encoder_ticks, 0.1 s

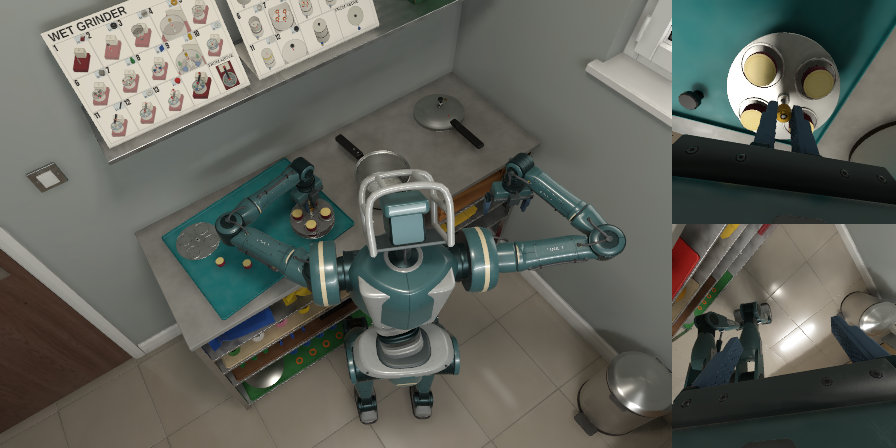R joints 34 104 -15 131 -68 97 -143, 275 -367 194, 0 0 -100, 0 -100 0, 110. L joints 92 59 -90 110 92 -91 92, 431 263 94, -1 -1 -100, 67 -75 0, 17. Torso joints 355. Base. Camera -614 140 1498, 57 2 -82, -7 -100 -7
2439,3227,1880,3544,1274,3154,423,110,3094,2718,1023,3295,3095,1012,3100,17,355,0,0,2048

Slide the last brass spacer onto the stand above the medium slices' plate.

2438,3227,1881,3544,1274,3155,423,110,3091,2720,1022,3293,3093,1015,3097,13,355,0,0,2048
